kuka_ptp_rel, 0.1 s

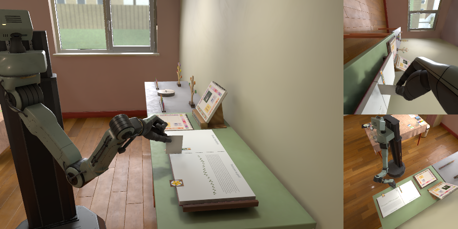R joints -39 39 105 72 -101 -94, 386 536 104, 11 81 -57, -94 27 20, 0, tips 19 47 148, 23 62 150, 8 54 76, -13 52 67. Torso joints 371. Base. Camera 1277 164 559, -86 38 -34, 40 92 1

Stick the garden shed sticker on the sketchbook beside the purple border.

PTP_REL {A1 -1.42, A2 -0.61, A3 1.20, A4 -0.76, A5 0.80, A6 1.30}
GRIP(0.1)
